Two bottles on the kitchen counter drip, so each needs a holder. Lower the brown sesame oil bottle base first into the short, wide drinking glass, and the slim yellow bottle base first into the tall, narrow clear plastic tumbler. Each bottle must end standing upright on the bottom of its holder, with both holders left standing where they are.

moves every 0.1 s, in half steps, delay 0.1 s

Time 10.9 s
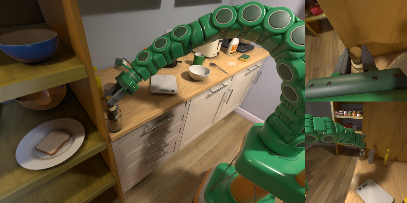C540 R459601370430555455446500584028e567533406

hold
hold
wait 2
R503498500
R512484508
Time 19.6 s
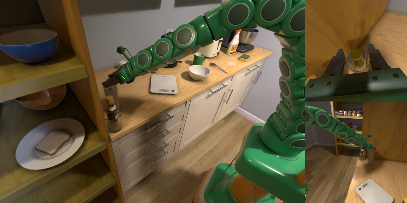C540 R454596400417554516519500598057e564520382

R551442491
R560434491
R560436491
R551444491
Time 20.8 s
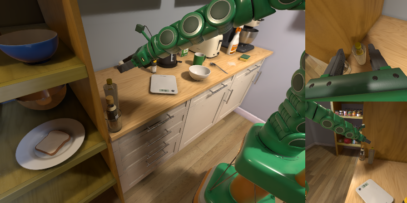C540 R473575396417554516519500598057e585504373

hold
hold
hold
hold
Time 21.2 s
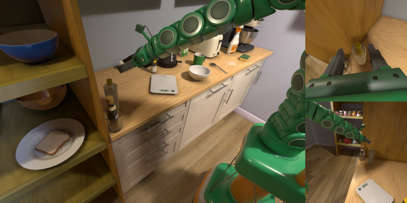C540 R473575396417554516519500598057e585504373

done
